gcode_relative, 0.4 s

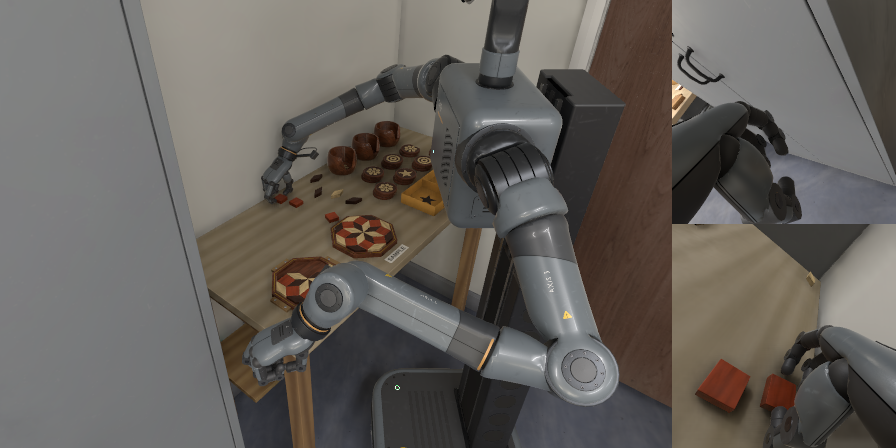R 546 -436 7, 0 0 -100, 71 70 0, 22, tips 17 20 107, 26 73 109, 6 44 75, -13 40 67. L 446 363 172, 0 1 -100, -98 -18 -1, 13, tips 17 -26 108, 26 -67 109, 6 -44 74, -13 -40 67. Base. Camera 331 872 868, 2 -80 -59, -100 -1 -1

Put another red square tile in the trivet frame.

T1 G91 G1 X-0.4 Y0.3 Z-0.5 A0.0 B0.0 C0.0 S17.0
T1 M100 (thumb) 0.0 3.9 -0.2
T1 M100 (index) -0.4 -4.0 0.0
T2 G91 G1 X0.0 Y0.0 Z0.0 A0.0 B0.0 C0.0 S13.0
